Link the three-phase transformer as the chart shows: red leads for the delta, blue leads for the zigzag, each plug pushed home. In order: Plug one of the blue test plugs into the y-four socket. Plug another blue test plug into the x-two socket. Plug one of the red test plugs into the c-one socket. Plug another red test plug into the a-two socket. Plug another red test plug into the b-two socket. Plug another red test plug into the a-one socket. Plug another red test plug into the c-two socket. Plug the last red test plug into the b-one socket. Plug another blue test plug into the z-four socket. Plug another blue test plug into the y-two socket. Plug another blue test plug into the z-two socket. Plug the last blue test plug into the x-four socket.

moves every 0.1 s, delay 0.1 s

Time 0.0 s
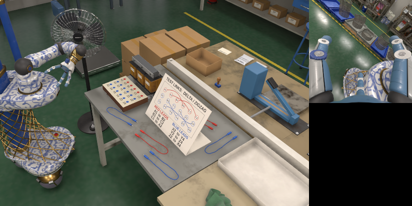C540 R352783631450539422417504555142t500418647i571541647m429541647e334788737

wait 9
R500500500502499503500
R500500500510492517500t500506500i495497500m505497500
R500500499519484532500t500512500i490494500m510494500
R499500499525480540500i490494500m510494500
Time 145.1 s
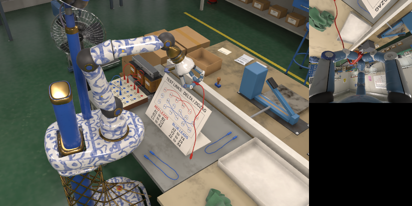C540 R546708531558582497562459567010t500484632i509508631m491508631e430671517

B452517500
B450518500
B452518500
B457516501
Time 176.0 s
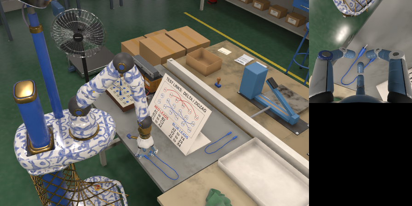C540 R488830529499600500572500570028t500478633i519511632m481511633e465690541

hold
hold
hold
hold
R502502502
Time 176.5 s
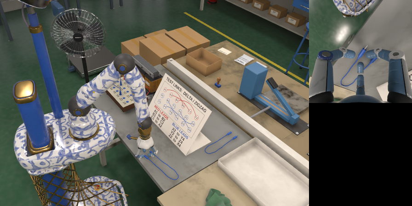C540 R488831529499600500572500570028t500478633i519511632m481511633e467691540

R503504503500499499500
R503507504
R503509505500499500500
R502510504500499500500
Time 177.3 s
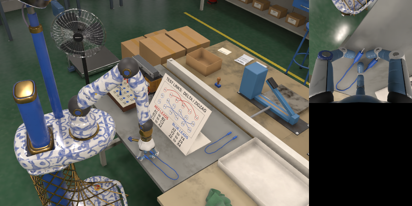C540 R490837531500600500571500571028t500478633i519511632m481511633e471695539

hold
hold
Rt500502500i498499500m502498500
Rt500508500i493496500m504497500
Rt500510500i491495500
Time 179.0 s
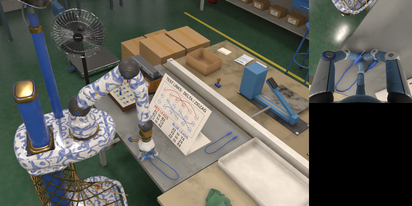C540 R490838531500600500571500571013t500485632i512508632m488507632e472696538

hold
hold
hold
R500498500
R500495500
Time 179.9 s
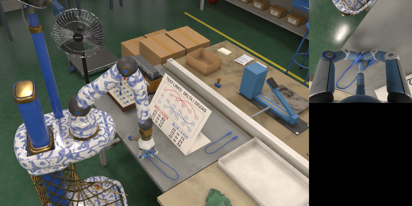C540 R490834531500600500571500571013t500485632i512508632m488507632e469693540

R492467516500487500500e470476523
R488467526500479500500t500504498i496494496m500497499e465476521
R482472537499469501500t500505497m501497498e463478519
R478477546499462501500i496494495e464481518
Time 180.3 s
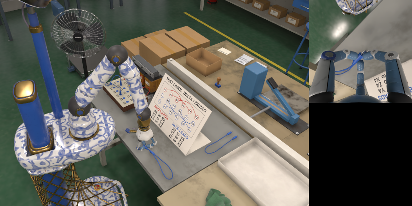C540 R487821537501600501557499582013t500485632i512508632m488507632e457683548

R476483551500458501500t500504498e467485516
R475486552500456500500i496493495e470487513
R475489552500456500500e474491511
R475491553500456501500e478493511
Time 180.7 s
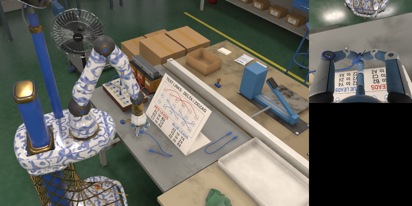C540 R477813557501600500502500600013t500485632i512507632m488507632e442676555

R475494553500456501500
R475496551500457501500
R475498551500457500500
R475501553501457500500
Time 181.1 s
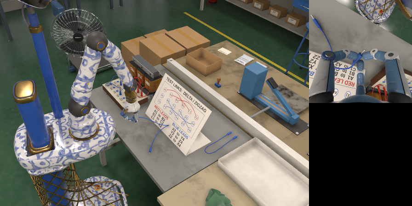C540 R467810578500600499442501582013t500484632i512507632m488507632e435674561

R475505552501457501500
R475508551500457501500
R477512547500460500500
R480516542501465500500
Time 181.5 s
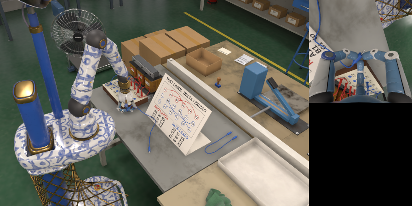C540 R457811599500600499405501532013t500484632i512507632m488507632e433677569

R485519531501475501500i495494496m500497499
R491519519501484501500e505514522
R496515509501492500500e502510516
R499510503i496495496
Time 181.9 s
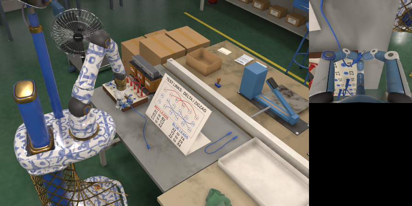C540 R450819613500600499400500494013t500484632i512507632m488506632e436683580

R500505500t500503499m500498500
Ri497496497m499499500
hold
Rt500504498
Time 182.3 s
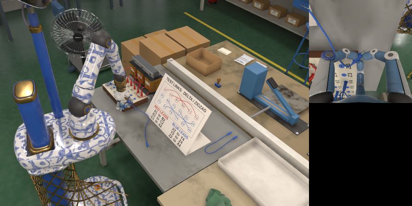C540 R450822614500600500400500491013t500484633i512507632m488506632e436685582

Rm500499499
hold
hold
R500504500
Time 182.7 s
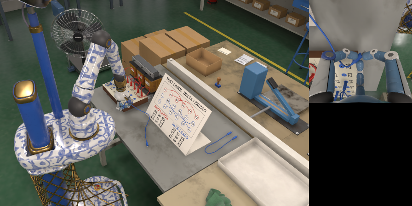C540 R450822614500600500400500491013t500485633i512507632m487506632e436685582

R499508500
R499510500
R500510501
R500510501
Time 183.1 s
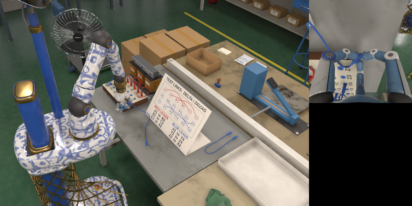C540 R450824614500600500400500491013t500485633i512507632m487506632e437686584

R499509501500499500500t500504499m502498500
R499508502500493500500t500503499m502498500
R500507504500486500500t500502499i499501500m503499499
R500505506500481500500i499501501
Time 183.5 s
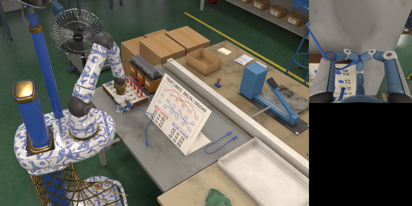C540 R449828614500600500401500488010t500487632i509503630m486506632e439689587

R500502507500480500500i498501500m505499497
R499501507500485500500m505498497
R498500506500491499500t500506497i498499499m504497498
R497498504t500507496i498499499
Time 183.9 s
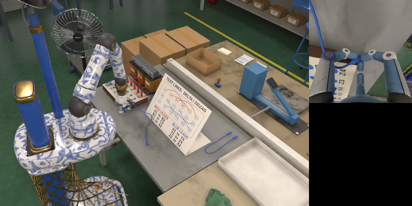C540 R450830615499600500406499465011t500483634i508505630m488507631e441691587

R498494500t500508495i497498499m501496500
R499487497500499500500m504497498
R499478497
R499468497500500500500t500506497i496497497
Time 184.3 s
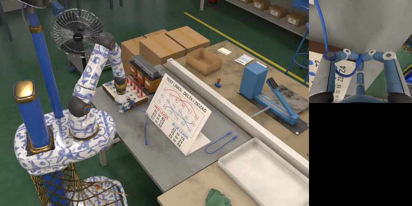C540 R450826615500600500408500461007t500486633i508505631m489506631e440687584

R500462499500502500500m505497497
R502462503501509499500
R504467509502516497500
R505476516503526496500
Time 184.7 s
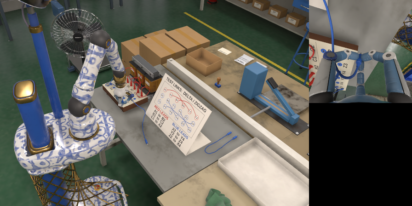C540 R450813615501600501406502466007t500487633i508505631m489506631e435680575

R507485521505535494500
R508493525507542493500e475501515
R509499526509543493500e475505521
R508507523510539494500e478509524
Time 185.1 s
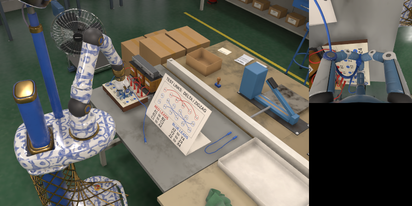C540 R453806623511599505401510512007t500487633i508505631m489507631e427678576

R507513519509532495500e482512525
R505517513507522497500e487513523
R503518508504513498500
R501515503502506499500
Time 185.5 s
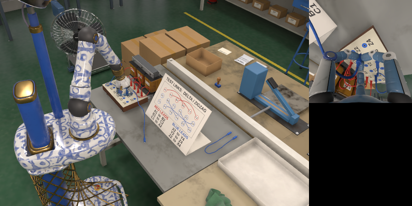C540 R456811632520598508418512557007t500487633i508505631m489507631e420683586

R500510500
R500505499
hold
hold
